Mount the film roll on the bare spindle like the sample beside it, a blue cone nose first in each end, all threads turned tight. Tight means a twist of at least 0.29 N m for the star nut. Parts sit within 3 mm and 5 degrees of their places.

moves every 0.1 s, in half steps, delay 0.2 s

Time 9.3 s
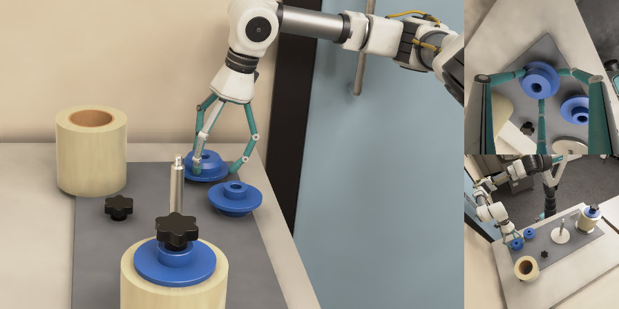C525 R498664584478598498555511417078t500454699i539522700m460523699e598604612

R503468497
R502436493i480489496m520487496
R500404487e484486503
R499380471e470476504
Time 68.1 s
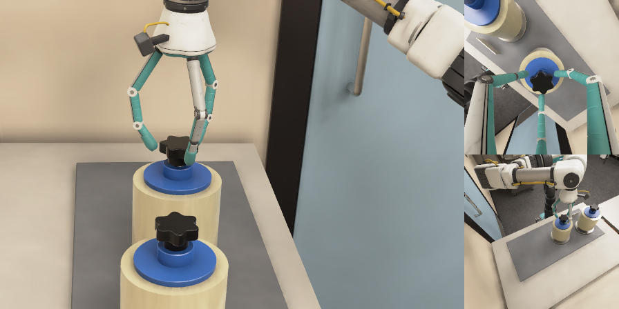C525 R488616499500600500449500586064t500461699i533519699m467519699e530556576

R504498499500336500500e496522506
R502498499500338500500
R501498497500342500500e496514501
R503498497500364500500
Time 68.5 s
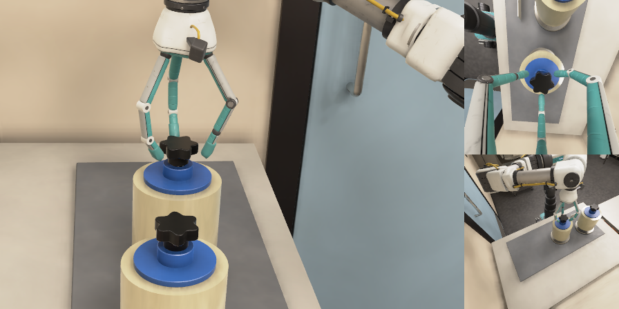C525 R488615499500600500403500525064t500461699i533519699m467519699e529559576

R502498499500392500500
R502496499500432500500
R504496499500464500500
hold
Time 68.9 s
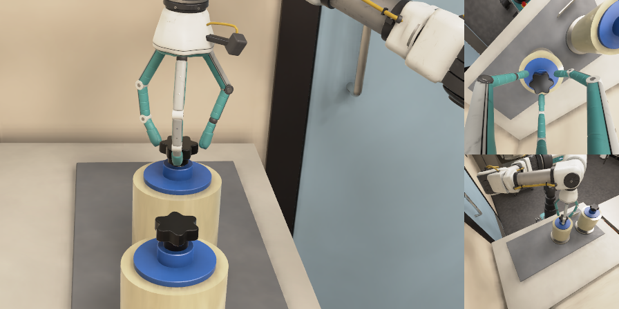C525 R488615499500600500416500445064t500461699i533519699m467519699e528561576

hold
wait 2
R501498497500504500500t500504500i496498500m504498500
R501498497500506500500
R501498497500510500500t500504500i496498500m504498500
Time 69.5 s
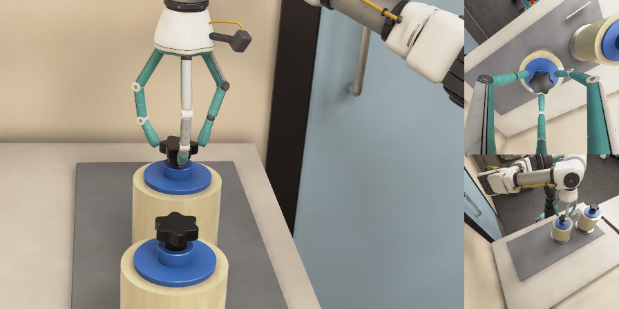C525 R488615499500600500422500437064t500461699i533519699m467519699e528562576

R502498499500512500500t500504500i496498500m504498500
R504498499501518502500i496498500m504498500
R504498499501526502500t500504500i496498500m504498500
R503498497500546500500t500504500i496498500m504497500
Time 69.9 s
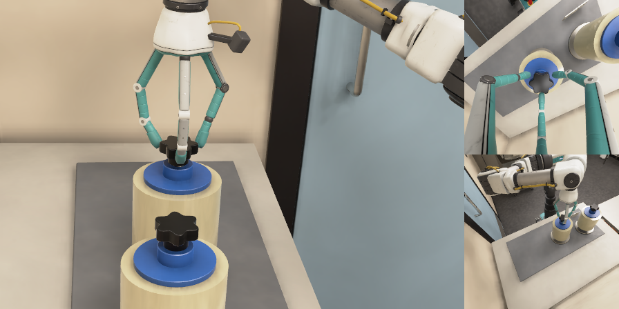C525 R488615499500600500420500440053t500467699i528516699m472517699e528562576

R503498497500568500500t500504501i496498500m499499500e505492503
R501498497500602500500t500504499i494497498m506495498
R504498499500628500500t500515496i480489494m521486493
R504498499500648500500t500526491i466482487m535479486e508488504
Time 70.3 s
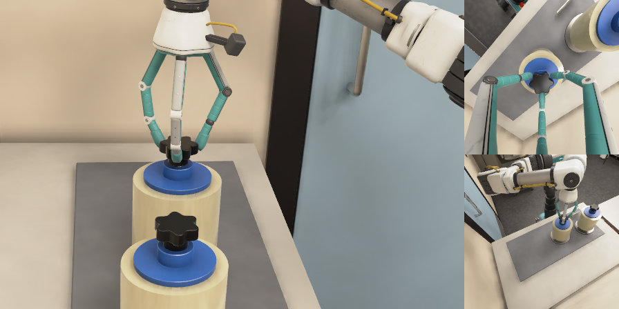C525 R488615499500600500409500459047t500470699i525514699m473517700e528561576

R504498499500656500500t500529490i462479484m538477484
R504496499500658500500e510484505
R504496499500660500500t500527491m537476484
R502496499500660500500e509484503
